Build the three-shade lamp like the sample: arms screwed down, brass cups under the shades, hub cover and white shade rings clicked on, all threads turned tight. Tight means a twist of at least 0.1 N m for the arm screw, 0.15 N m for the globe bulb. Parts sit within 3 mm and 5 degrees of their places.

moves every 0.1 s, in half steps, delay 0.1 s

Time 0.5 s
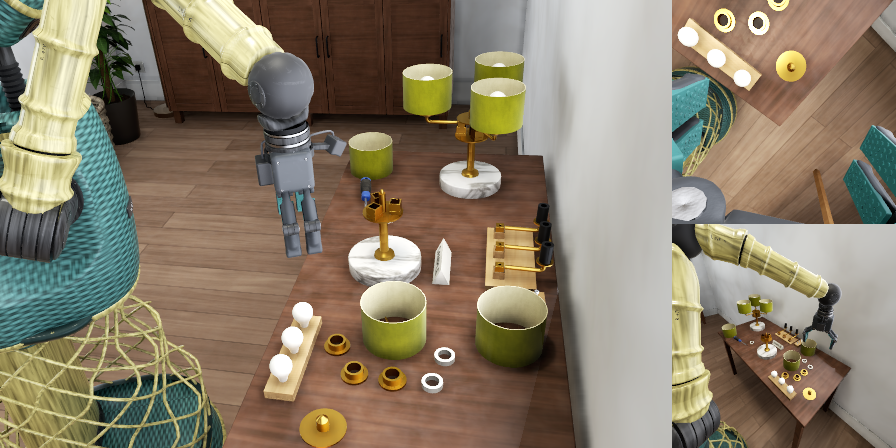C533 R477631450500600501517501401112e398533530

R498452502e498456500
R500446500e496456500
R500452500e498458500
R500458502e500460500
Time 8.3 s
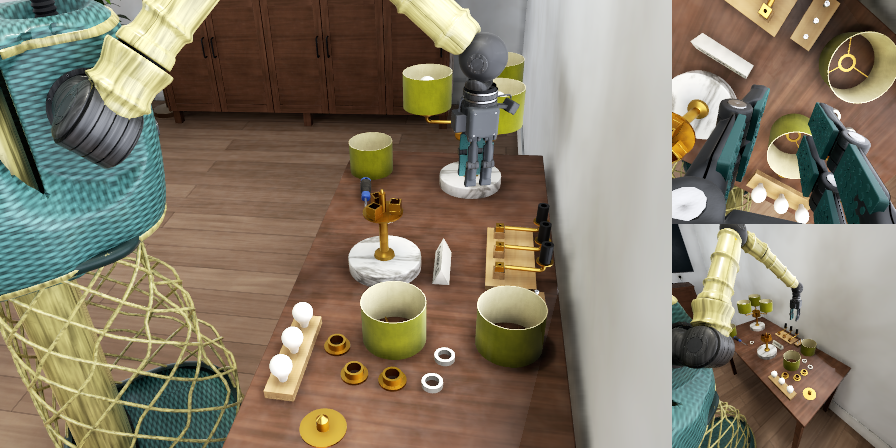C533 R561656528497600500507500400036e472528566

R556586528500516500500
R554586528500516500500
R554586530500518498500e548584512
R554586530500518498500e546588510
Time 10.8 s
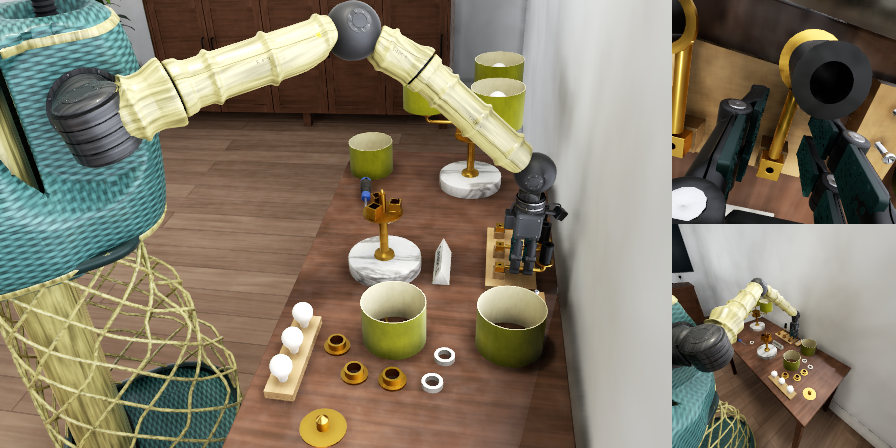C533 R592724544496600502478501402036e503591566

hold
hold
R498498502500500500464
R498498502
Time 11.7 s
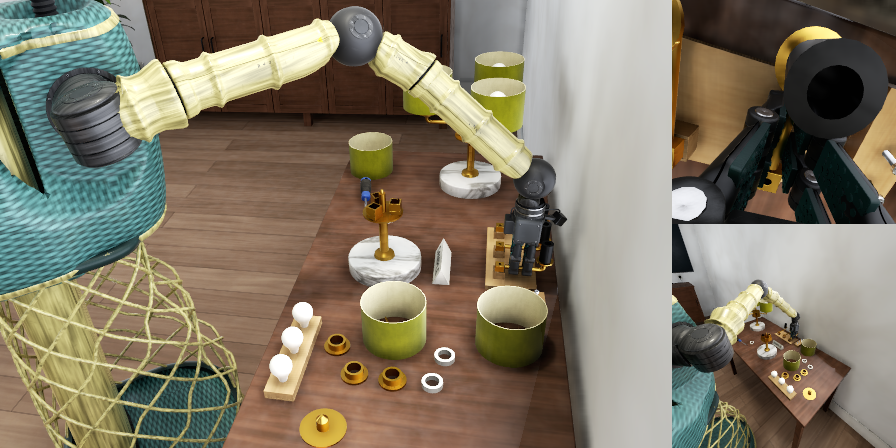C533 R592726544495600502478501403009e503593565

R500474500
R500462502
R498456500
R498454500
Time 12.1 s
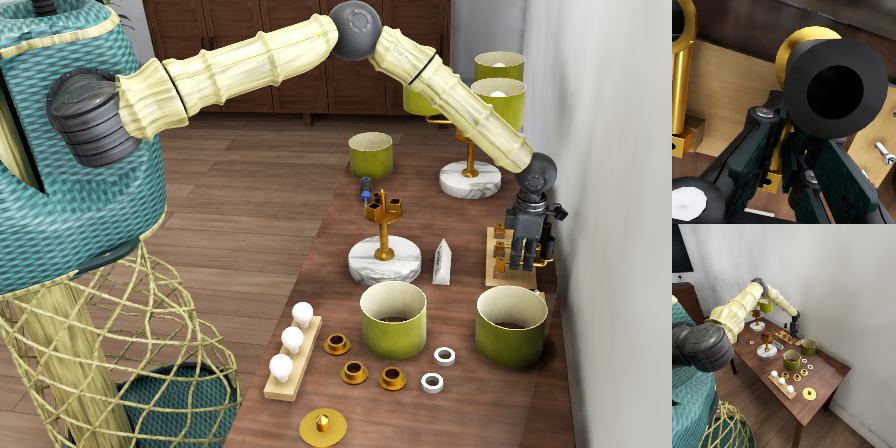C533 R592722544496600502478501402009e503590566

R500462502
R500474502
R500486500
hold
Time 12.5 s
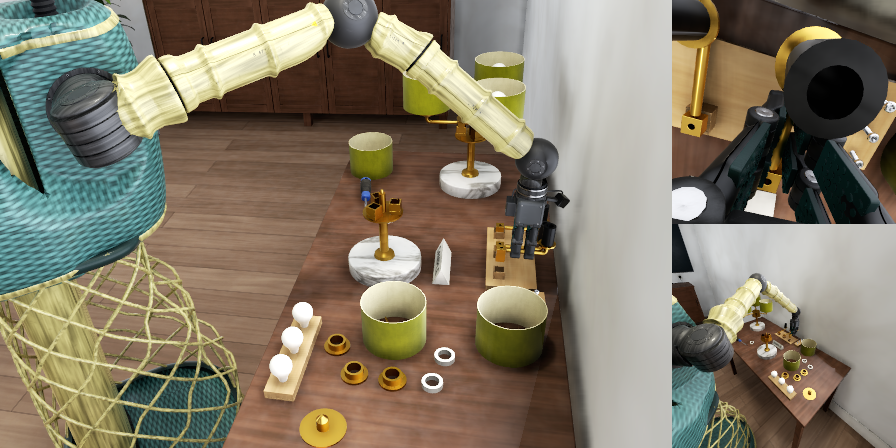C533 R592714544496600502478501402009e501584566

hold
hold
hold
R498498500e506486480
R498500500e514472454
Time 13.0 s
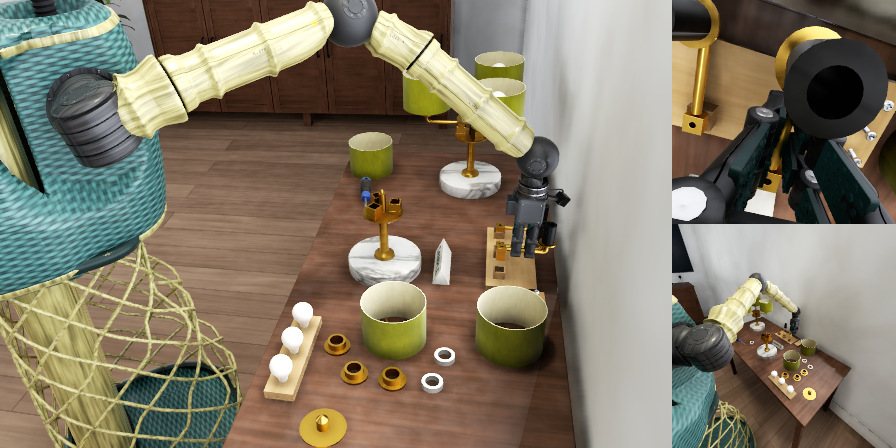C533 R592714544495600502478501402009e501584566

Re516466442
Re516468438
R498498502e514472438
Re514476438
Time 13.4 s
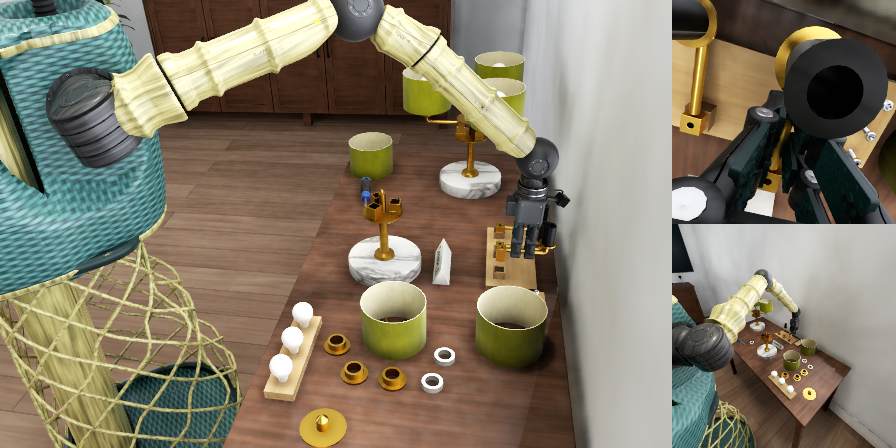C533 R592714544496600502478501402009e504578555

Re514482438
R500498502502500500500e512486438
Re512490438
R498498502e510490438
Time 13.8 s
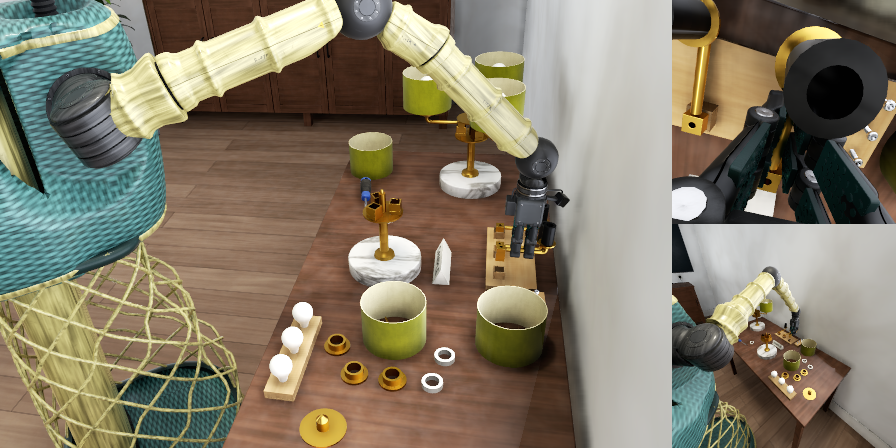C533 R592714544496600502478501402009e507574542

Re510494438
Re508498440
R498498502e508500438
Re508504436
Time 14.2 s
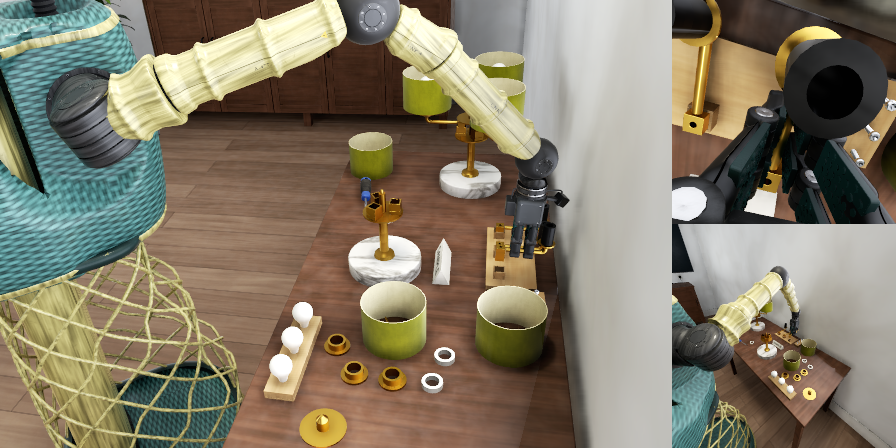C533 R592714544496600502478501403009e509572529

Re506506438
R500498502502500500500e506512438
R498498502e506516438
R494496502500502500500e502510446
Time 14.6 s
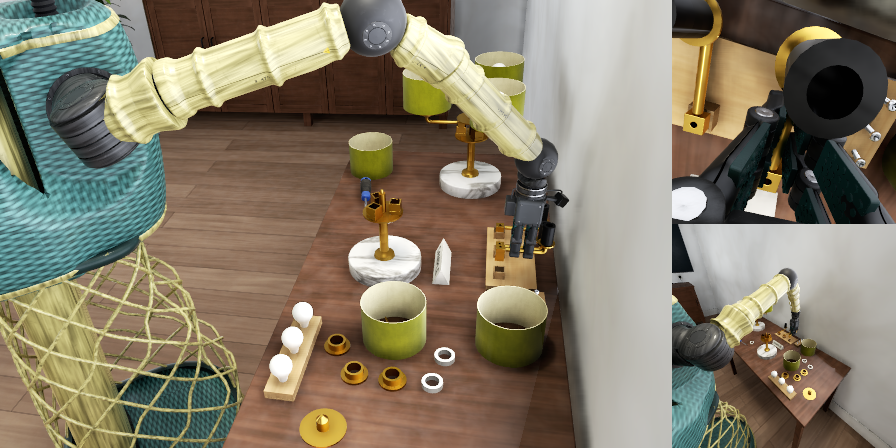C533 R592714544496600503478501403009e511574516

R484488504500510498500e496488470
R468476508500522498500
R442460514500538500500
R424446518500550500500
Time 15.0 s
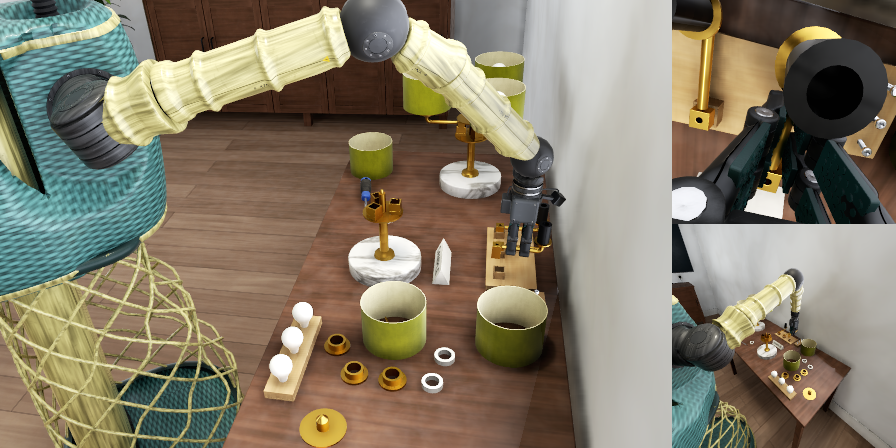C533 R589712545496600503470502405009e510572509

R414442518498556500500
R412442518498558500500
R412440520498560500500
R412440520498560500500e446408548
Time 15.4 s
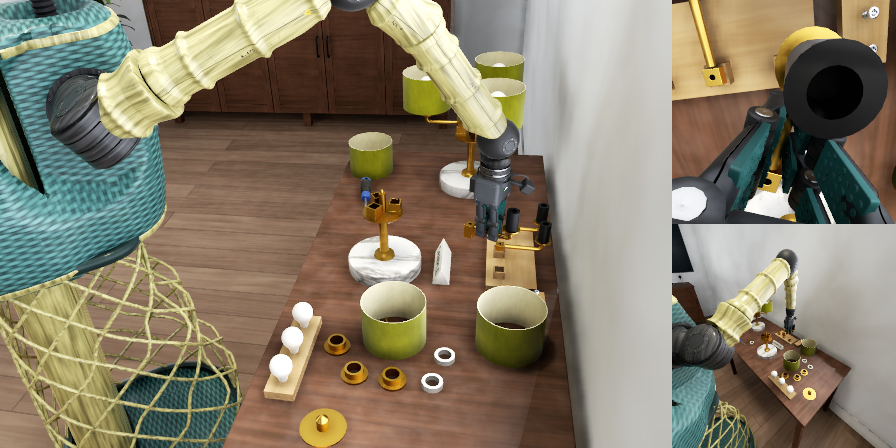C533 R572701549499600504435502424009e501551516

R410440520498560502500
R410442520500558502500
R412442520498558502500
R412442520498560502500
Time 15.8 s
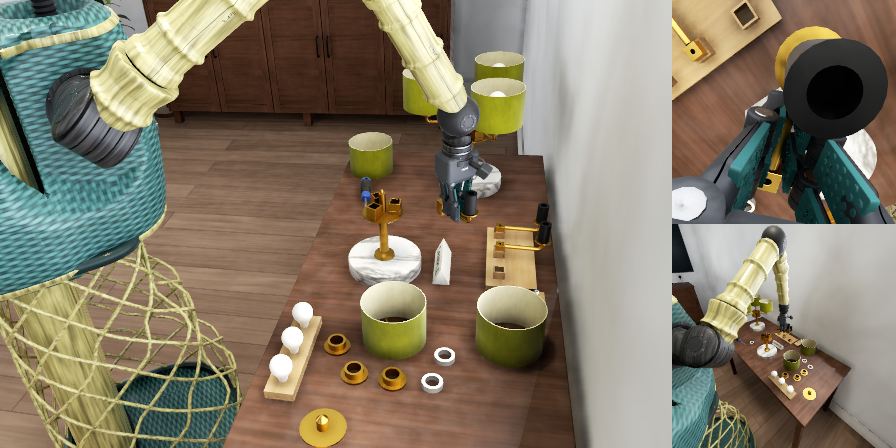C533 R553688553501600504409502460009e489531526

R410442520498562500500
R408444520498562500500
R408446520498562502500
R408452522500562502500e416446558
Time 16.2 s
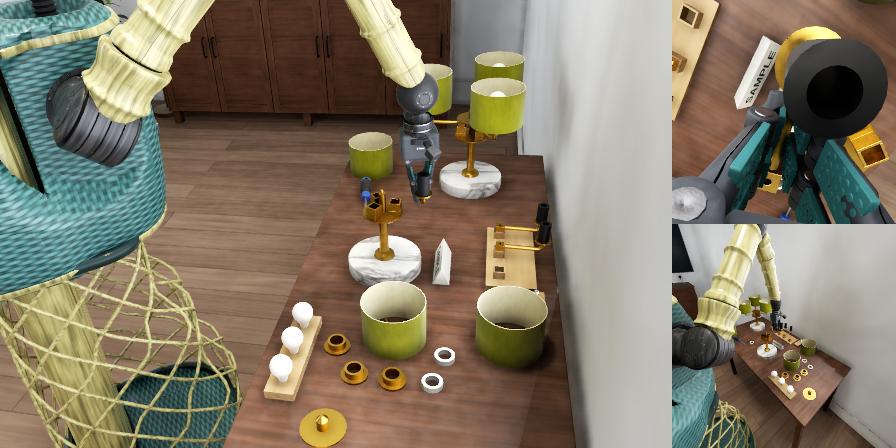C533 R533676557502600503400502504009e472516540

R408460522500562502500e418454556
R410472520498560502500e422466558
R420492518498554502500e440482556
R434508516500546502500
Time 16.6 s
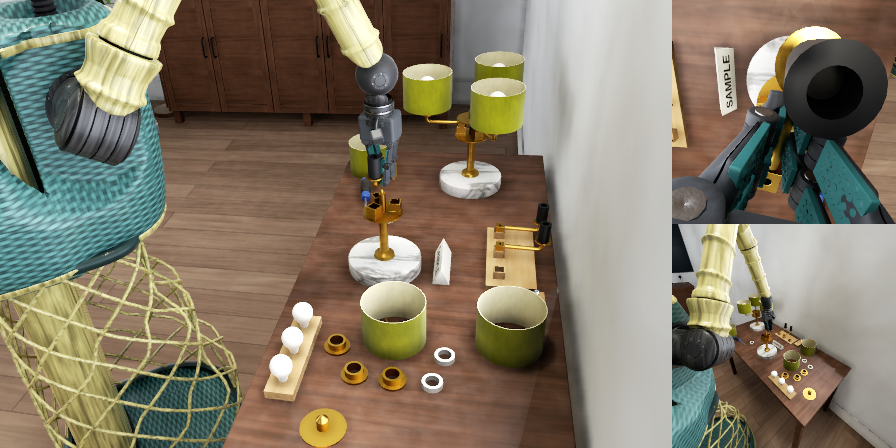C533 R513668562503600501413502548009e454505552

R458516512500530502500
R478516504500514502500
R492510502
hold
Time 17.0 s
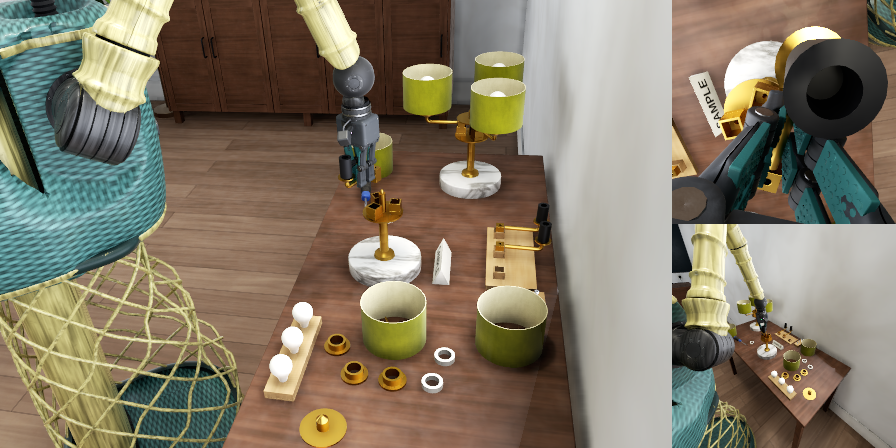C533 R503671564502600501427501568009e449505559

hold
R498498492
R496500482
R494504468498502500500
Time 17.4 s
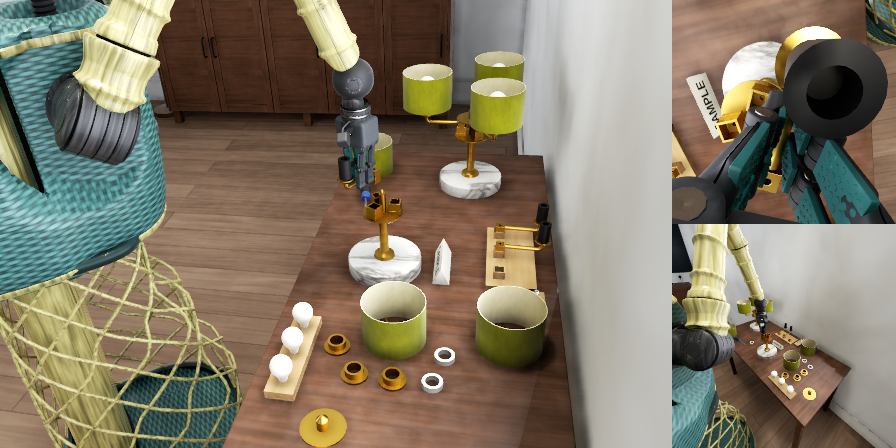C533 R503671564502600501427501568009e450505559

R492508460
R492514464
R494520470
R498526480
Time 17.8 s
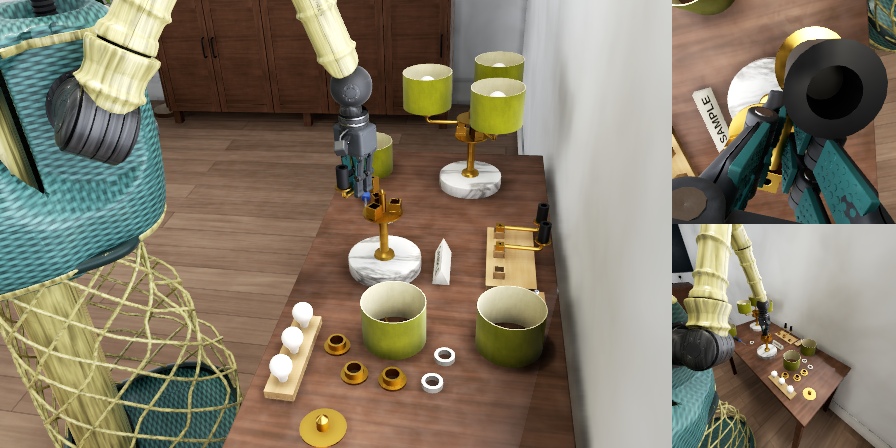C533 R502673556502600500427501569009e453505554

R498526492
R498520500
R498512502
R498506500
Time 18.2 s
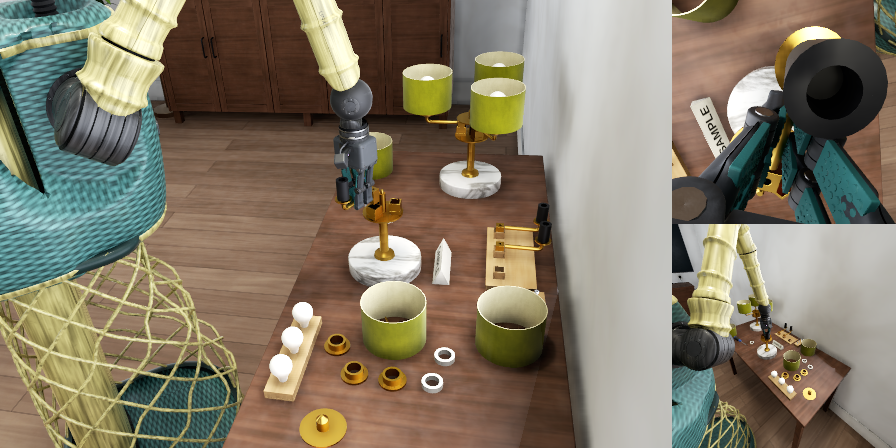C533 R501679554502600500427501569009e458509553

hold
hold
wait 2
R502500502
R502502502
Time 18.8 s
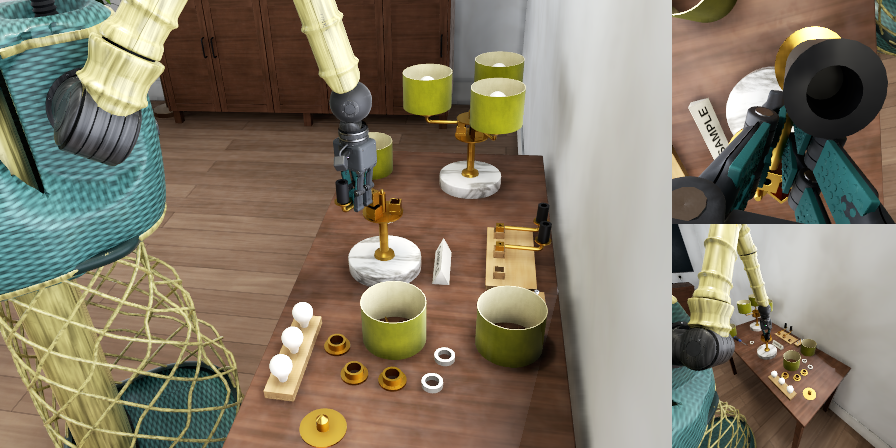C533 R501680553502600500427501569009e459509553

R502508500
R500512500
R498508500
hold
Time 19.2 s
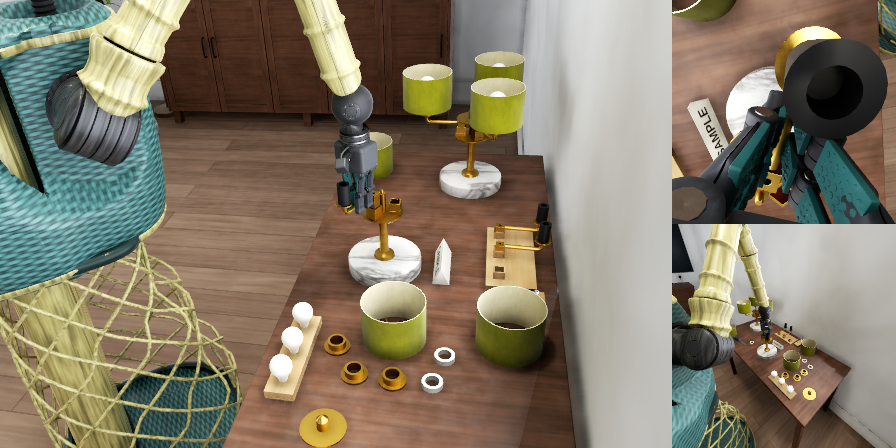C533 R502682553502600500427501569009e461511553

R498502502
hold
hold
R500506502
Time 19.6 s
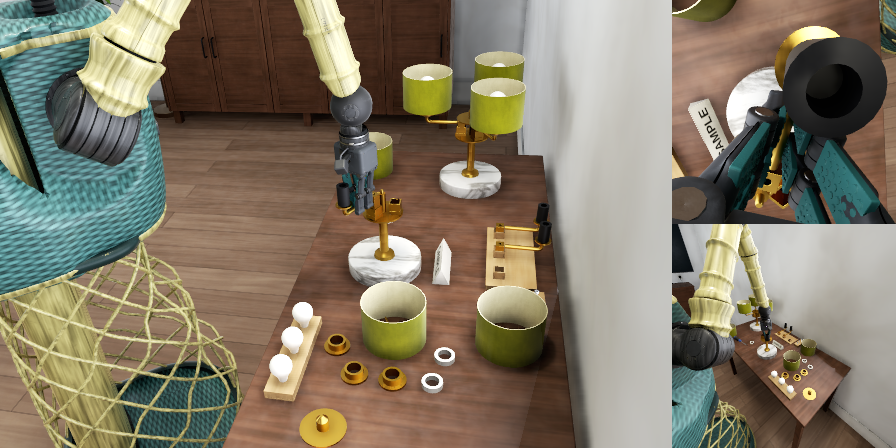C533 R502682553502600500428502569009e461511553

R500510502
R500514502
R498516502
R498514502
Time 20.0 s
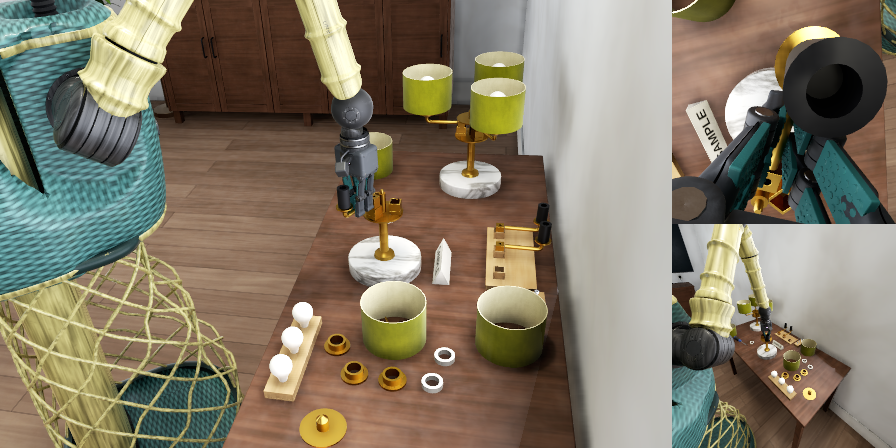C533 R502684553502600500427501569009e463512553

R500508502
R500504502
hold
hold
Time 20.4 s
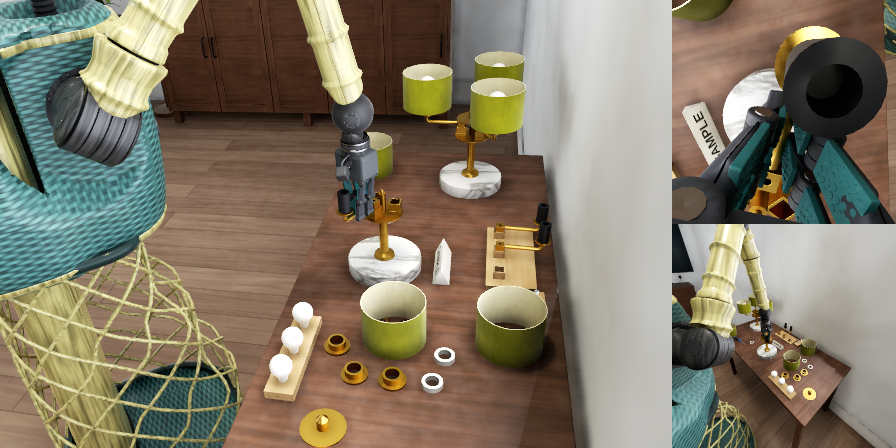C533 R502686553502600500427501569009e465514553

hold
R500500502500500500521
hold
hold
hold
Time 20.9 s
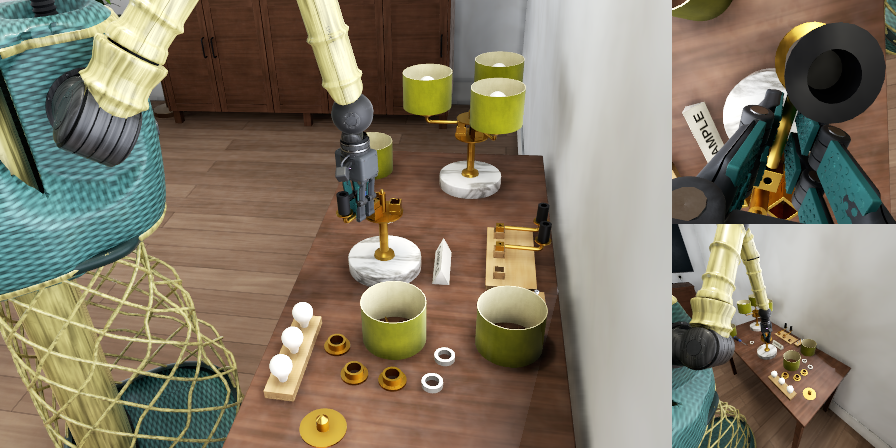C533 R502686554502600500428502569023e465514553

hold
hold
R498490500
R498476502
R504456502500496500500
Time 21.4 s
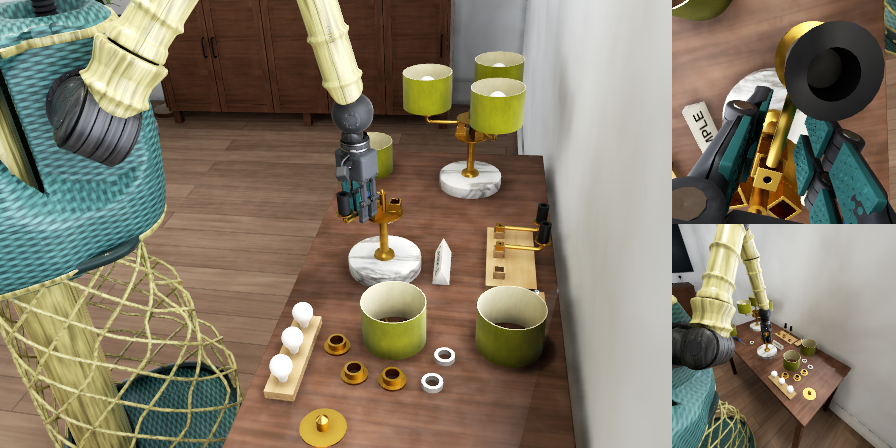C533 R502686554502600500427501569030e464513553

R512436504500492500500
R530438512500482500506e458468492
R556454522500466500500
R582476528500450500500
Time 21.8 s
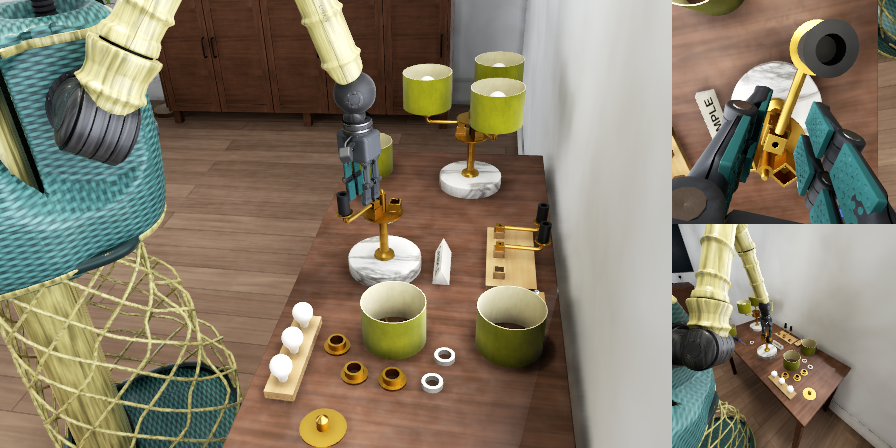C533 R505674555502600500423502563036e455506553

R594496530500442500500
R596514532500440500500
R596526534502438500500
R596536534502438500500
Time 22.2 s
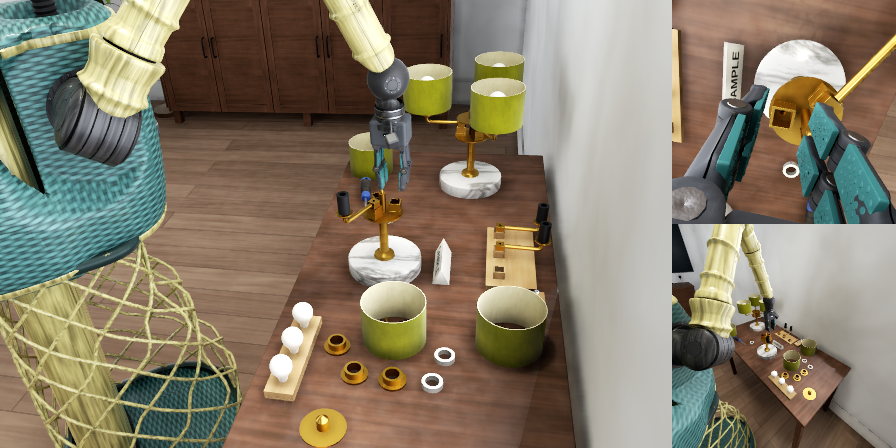C533 R524672561502600501404501528036e463511549

R596542532502440500500e580564470
R596544532500442500500e578568470
R596544534502440500500e574574472
R594544534502440500500e570578474
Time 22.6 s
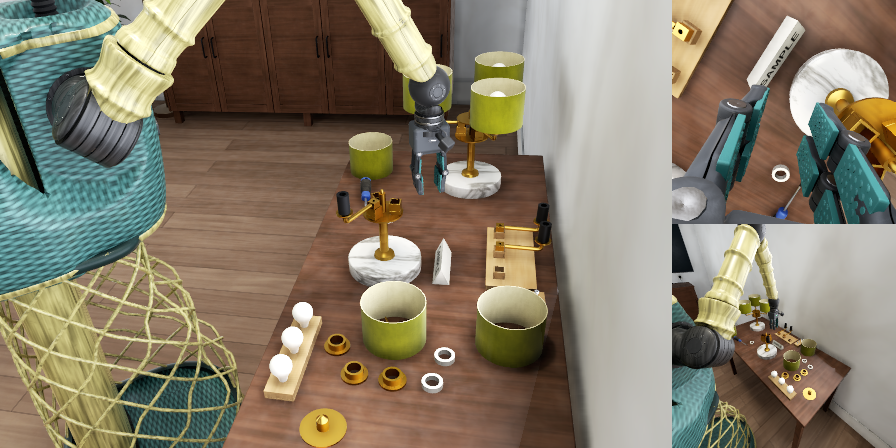C533 R545680568500600502402500483036e479524543

R594544534502440500500e566582476
R594542534502440498500e564586478
R594542534502440498500e560592480
R594542534500440500500e556600486
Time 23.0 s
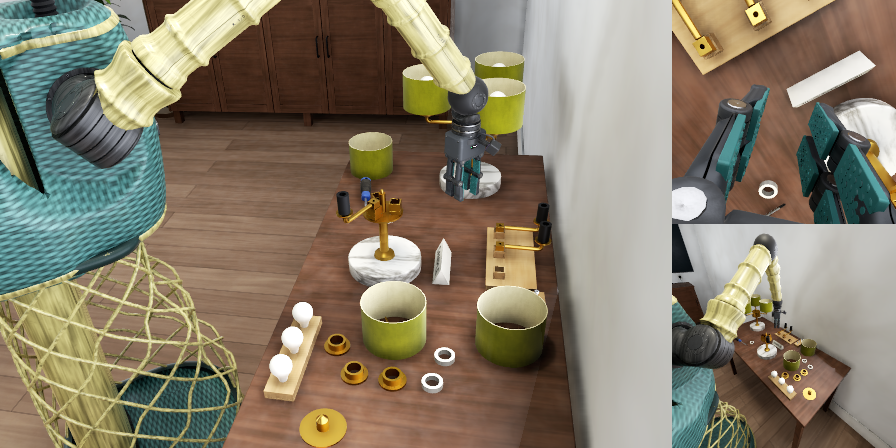C533 R565689575498600502419500441036e494542538

R594544534500442500500
R594544536502442500500
R590542536502442500500
R576536528502452498500
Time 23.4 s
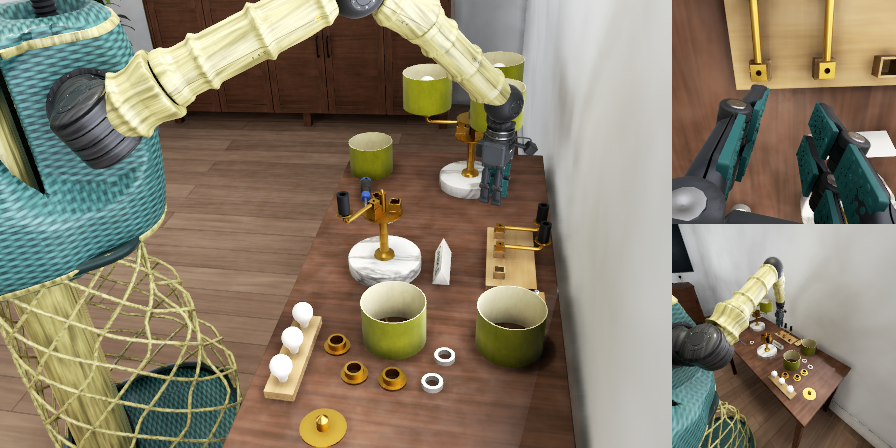C533 R586698582496600501452499412036e505565537

R552524520502466498500
R528512514502480498500
R510504508
hold
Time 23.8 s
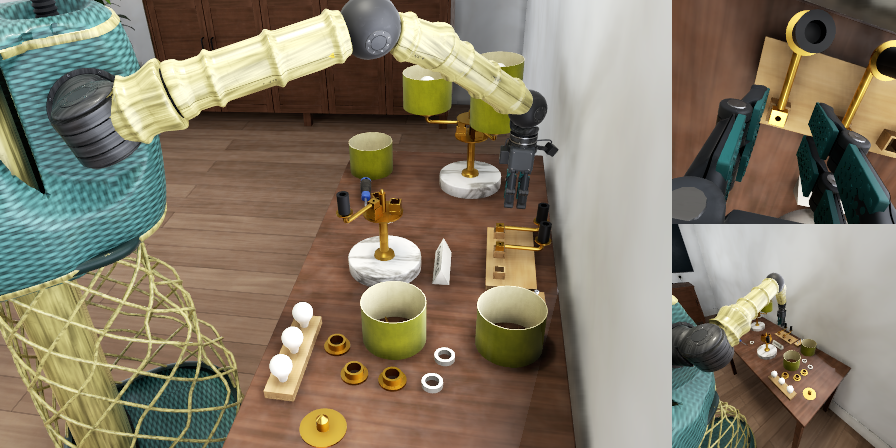C533 R598704586496600501478500403036e510582539

hold
hold
hold
R500498502
hold
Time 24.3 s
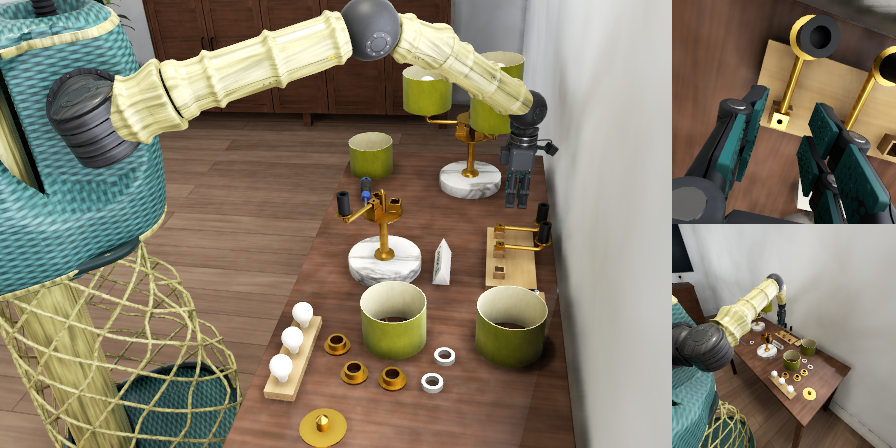C533 R599704586497600501478500402036e510582539

hold
hold
R500508500
R502520500
R506538496
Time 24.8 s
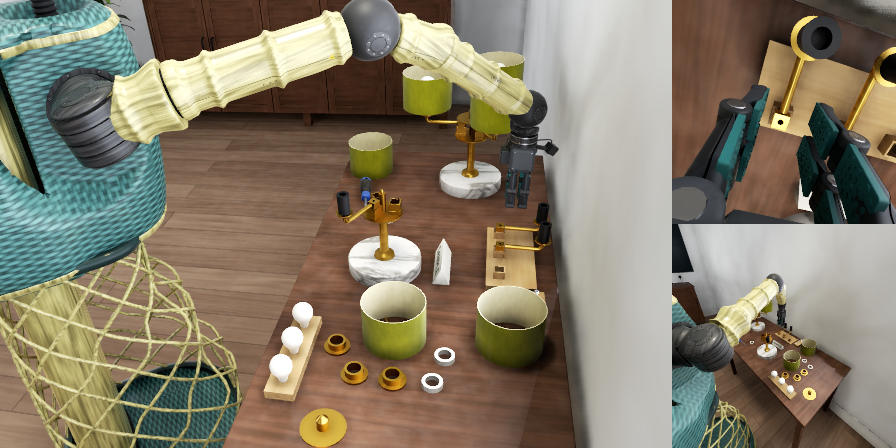C533 R599705586497600501478500402036e510583539

R510552494
R510562494
R510560494
R506550496
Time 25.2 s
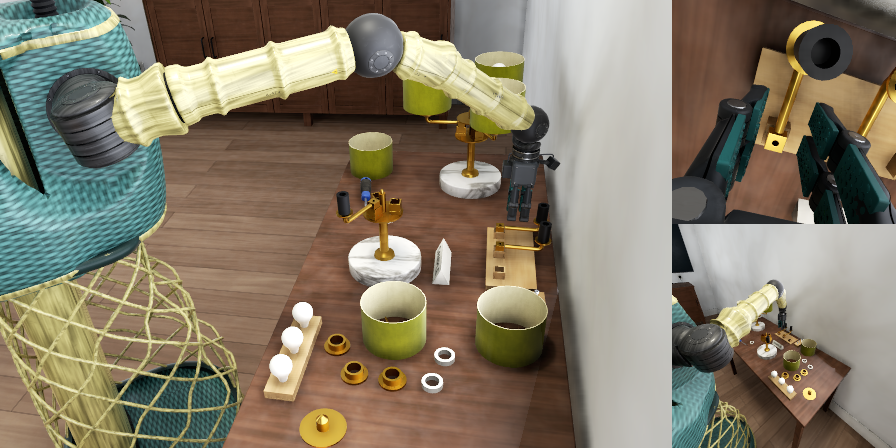C533 R601715585496600501478500402036e511593541

R502540498
R500526500
R500514500
hold
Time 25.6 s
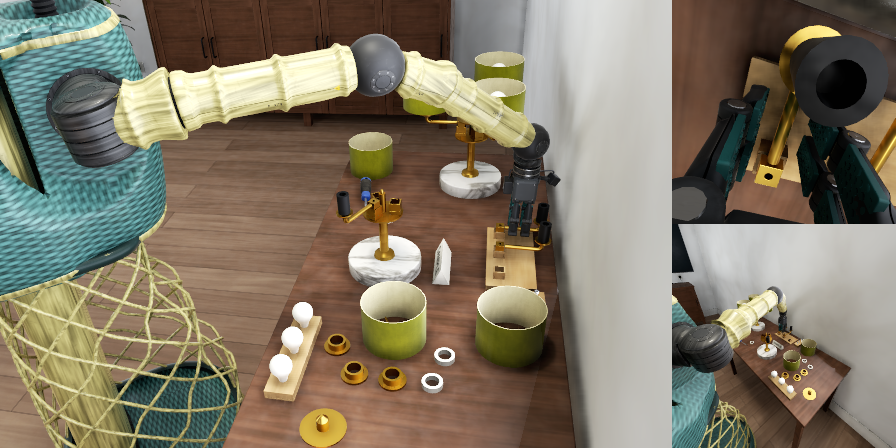C533 R602724584496600501478500402036e512601542

R498502500
R500500500500500500464
hold
hold
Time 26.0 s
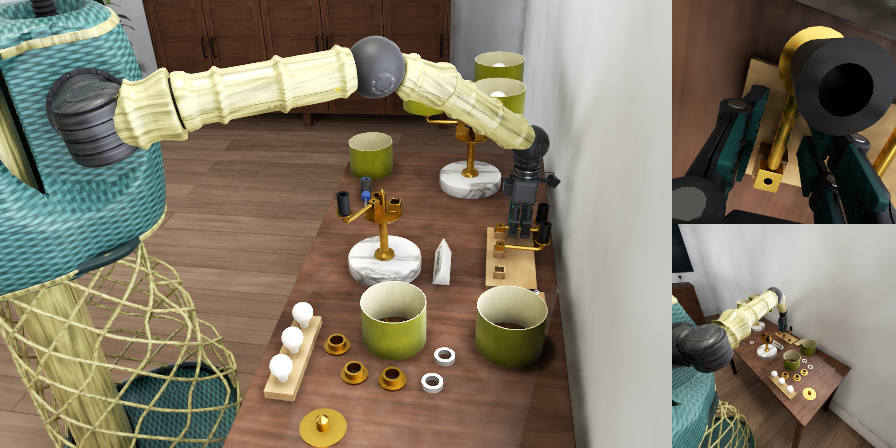C533 R602725584497600501478500402032e512602542

hold
hold
R498492500
R498486500500500500500
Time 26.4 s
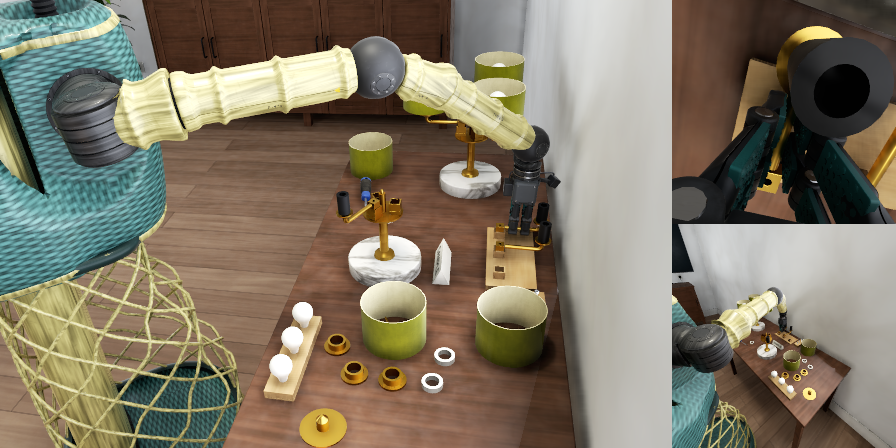C533 R602725584497600501478500403009e512602542

R500474502
R500462502
R500454500e500466488
R500454500
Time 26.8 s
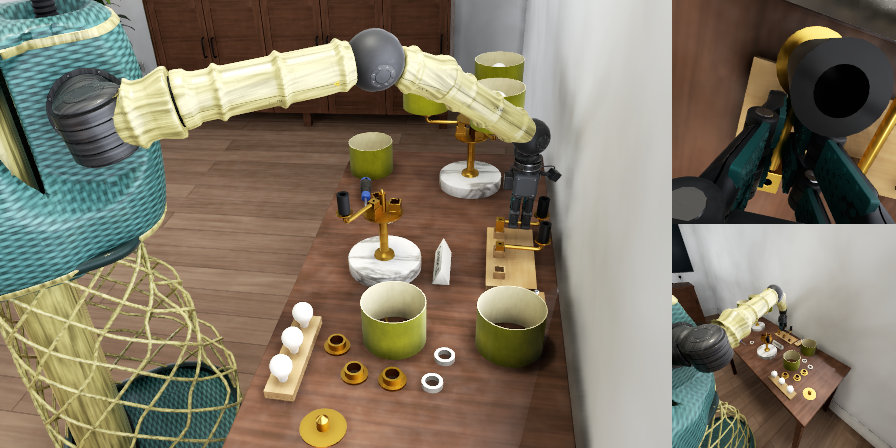C533 R602720585497600501478500402009e512598541

R498462500
R500472502
hold
hold
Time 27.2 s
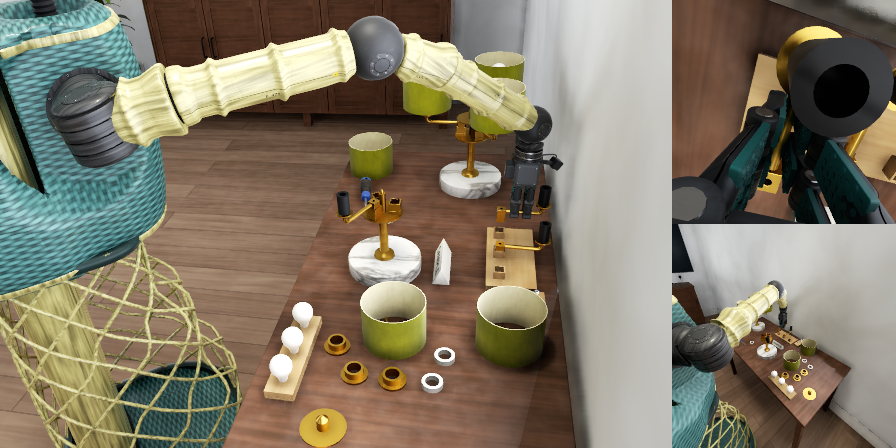C533 R602713584497600501478500403009e512592539

R498498500
hold
R496494500
R486490500500490500500
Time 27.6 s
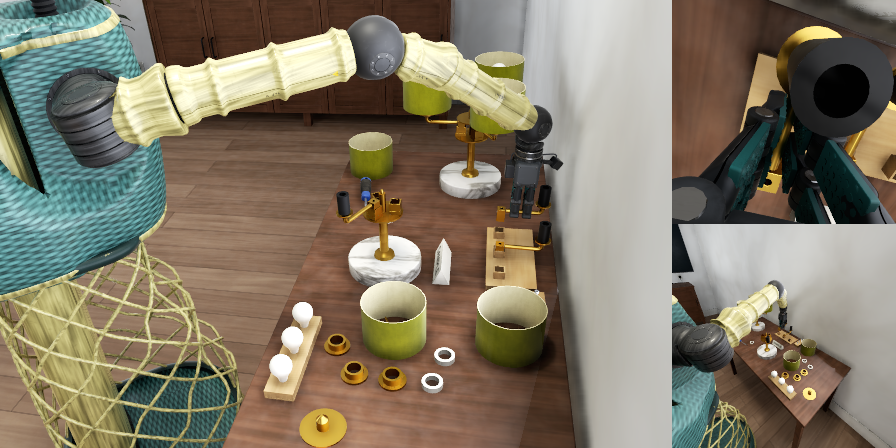C533 R602713584496600501478500403009e511592539

R470482500500478500500
R444468498500462500500
R422454498500446500500
R410446496500436500500
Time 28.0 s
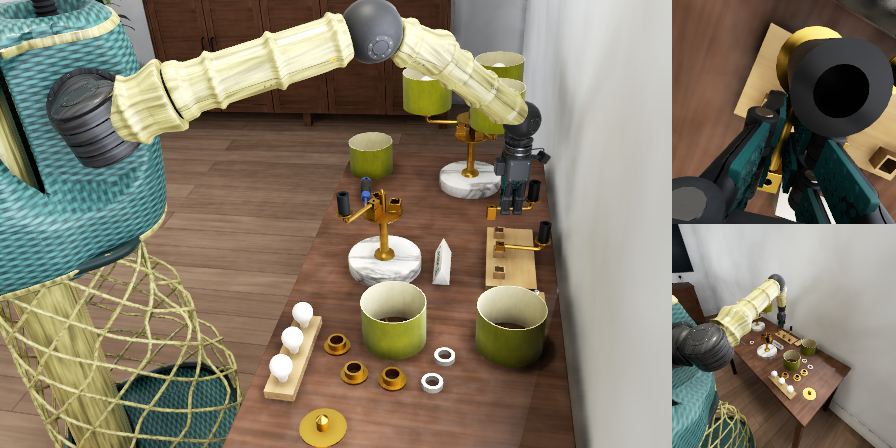C533 R593709584497600501499501400009e510583537

R404446496498434500500e478406456
R404448496498432500500
R406448496500432502500
R404448496500432502500
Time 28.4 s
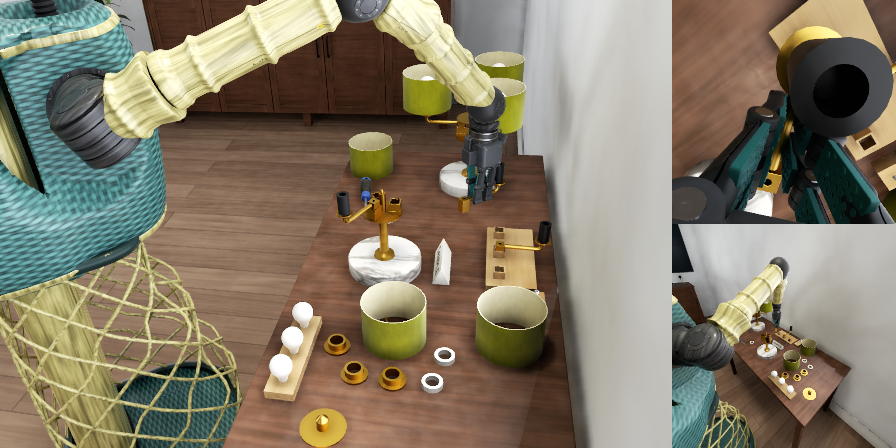C533 R573698583499600499547499412009e506562528

R404446496500432502500
R404446496500432502500
R404448498500432502500e472444448
R404448498500432502500e472450448
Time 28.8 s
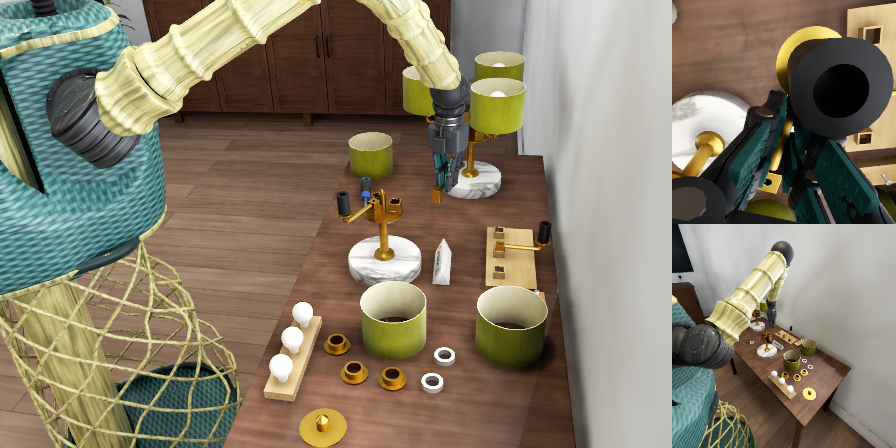C533 R553686582500600498584499446009e499546519

R404448496500432502500e472454448
R404448496500432502500e470458448
R406450496500434502500e472462448
R414458498500438502500e476472454
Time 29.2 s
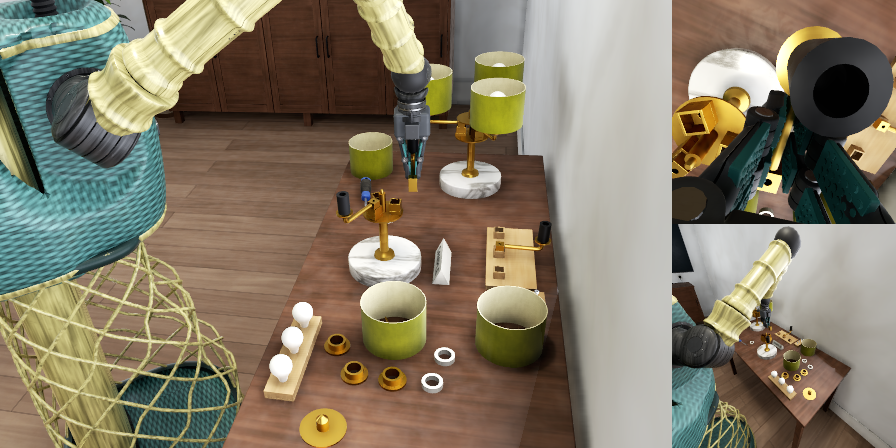C533 R532676581501600498600499494009e492535508

R428470498500446502500e484482462
R450488498500464502500
R474498500500482502500
R490502500500492502500
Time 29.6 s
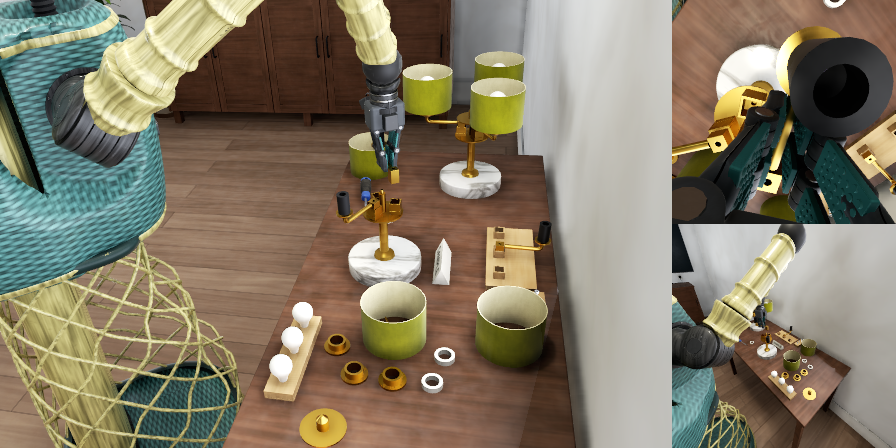C533 R519671581501600498596499527009e488530501

hold
hold
hold
R492500504
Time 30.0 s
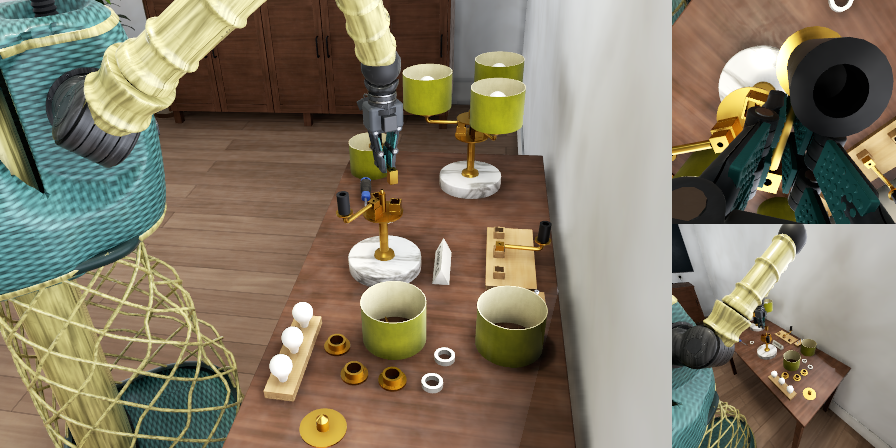C533 R518671581500600498596500529009e488530500

R484502508
R474504512502502500500
R466508516
R468516516
